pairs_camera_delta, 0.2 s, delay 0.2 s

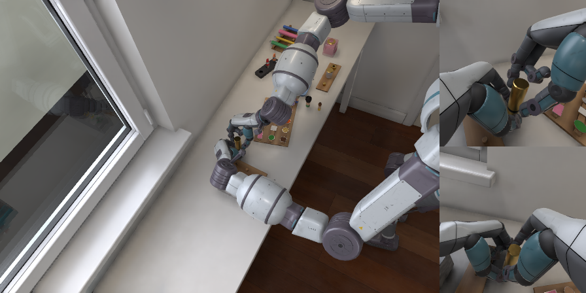R 76 -21 1419, -11 70 71, -75 -52 40, 22, tips 21 28 153, 22 88 154, 9 54 92. L 80 11 1462, 60 -2 80, 66 59 -47, 10, tips 23 -38 152, 23 -82 153, 9 -54 87. Base. Camera 1275, -14 -51 -85

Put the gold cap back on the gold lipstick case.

R: position x=+0 y=+0 z=+0 grip=+1 thumb thumb_x=+0 thumb_y=+0 thumb_z=+0 index index_x=+0 index_y=+0 index_z=+0 middle middle_x=+0 middle_y=+0 middle_z=+0 | L: position x=+0 y=+0 z=+0 rotation rx=+0.0 ry=+0.0 rz=+0.0 grip=+6 thumb thumb_x=-1 thumb_y=+6 thumb_z=+1 index index_x=-1 index_y=-4 index_z=+1 middle middle_x=+0 middle_y=+0 middle_z=+1 | base forward=+0 left=+0 turn_left=+0.0
